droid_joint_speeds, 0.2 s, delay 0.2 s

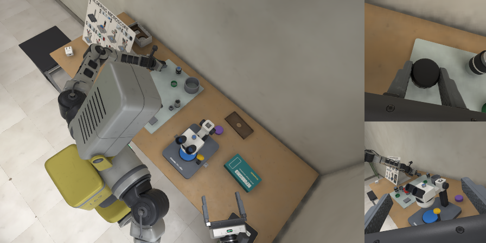R joints 122 140 -113 122 -29 73 -77, 253 -348 360, 55 83 -7, 83 -56 -1, 110. L joints 73 49 -117 59 -139 12 71, 619 436 49, 71 8 -70, 11 -99 0, 41. Torso joints 455. Base. Camera 45 -296 1170, 33 28 -90, 75 -65 7

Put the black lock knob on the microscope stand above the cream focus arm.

[0.00, 0.00, 0.00, 0.00, 0.00, 0.00, 0.00, 0.00, 0.05, 0.04, -0.01, 0.07, 0.03, 0.04, -0.03, 1.00, 0.000, 0.000, 0.000, 0.00]
